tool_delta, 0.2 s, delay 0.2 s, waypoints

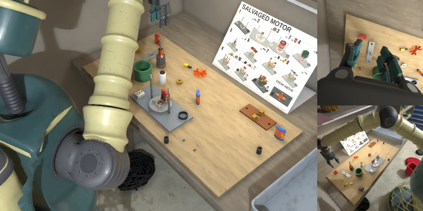R -21 898 1471, 0 100 -1, 61 -1 -79, 52. Base. Camera 1068, -2 70 71, 100 3 0

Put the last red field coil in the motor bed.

R531460544500501498500 B500500500
